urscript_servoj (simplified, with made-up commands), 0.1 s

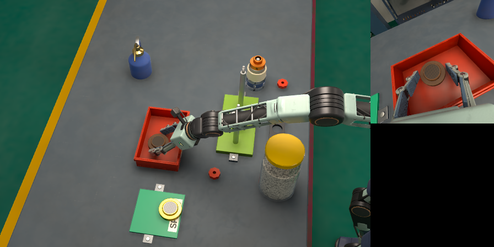R joints -19 70 -17 56 -4 13 29, 868 109 29, 70 -6 -71, -10 -100 0, 83. Torso joints 439. Camera 444 967 1416, 21 -56 -80, -95 -30 -4
servoj([-0.3337, 1.2224, -0.2984, 0.9798, -0.0767, 0.2238, 0.5022])
rq_move(102)
set_torso([0.439])

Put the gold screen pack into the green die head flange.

servoj([-0.3326, 1.2058, -0.2943, 0.9866, -0.0779, 0.2335, 0.4964])
